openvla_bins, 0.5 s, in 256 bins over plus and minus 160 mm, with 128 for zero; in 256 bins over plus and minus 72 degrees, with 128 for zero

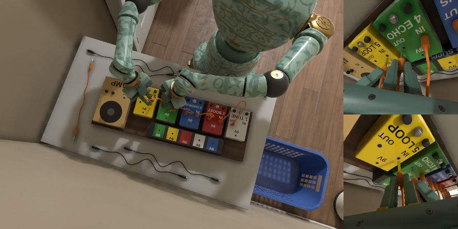R -97 -57 1049, 40 55 73, 70 -70 14, 12. L -34 -45 1047, -42 34 84, 44 89 -14, 13. Base. Camera 1944, 0 -17 -98

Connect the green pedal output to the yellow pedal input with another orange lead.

127 128 137 128 128 128 0 129 130 135 128 128 128 0 128 128 128
